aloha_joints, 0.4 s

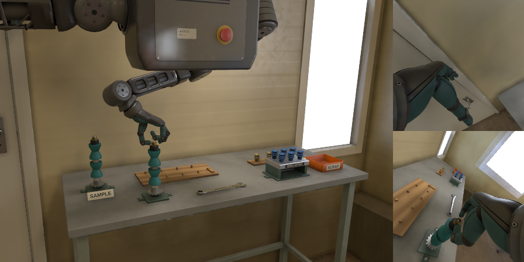R joints 62 -11 -110 95 83 -115 -146, 197 43 195, -1 -9 -100, -13 -99 9, 12, tips 18 27 106, 17 66 108, 6 43 74, -10 40 66. L joints 19 84 13 115 83 -88 24, 456 444 598, 0 0 -100, -100 0 0, 96, tips 15 12 123, 21 -106 124, 4 -106 125, -13 -107 122. Torso joints 564. Base. Camera -863 361 509, 89 -40 -23, -41 -91 1
[0.337, 1.473, 0.232, 2.009, 1.453, -1.541, 0.413, 1.00, 0.015, 0.012, 0.123, 0.021, -0.106, 0.124, 0.004, -0.106, 0.125, -0.013, -0.107, 0.122, 1.077, -0.188, -1.929, 1.661, 1.445, -2.013, -2.546, 0.13, 0.018, 0.027, 0.106, 0.017, 0.066, 0.108, 0.006, 0.043, 0.074, -0.010, 0.040, 0.066, 0.564, 0.000, 0.000, 0.000]

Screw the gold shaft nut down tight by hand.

[0.338, 1.472, 0.232, 2.009, 1.453, -1.540, 0.414, 1.00, 0.015, 0.012, 0.123, 0.021, -0.106, 0.124, 0.004, -0.106, 0.125, -0.013, -0.107, 0.122, 1.068, -0.181, -1.915, 1.651, 1.457, -2.009, -2.515, 0.05, 0.018, 0.032, 0.106, 0.018, 0.061, 0.108, 0.006, 0.043, 0.074, -0.010, 0.040, 0.066, 0.564, 0.000, 0.000, 0.000]
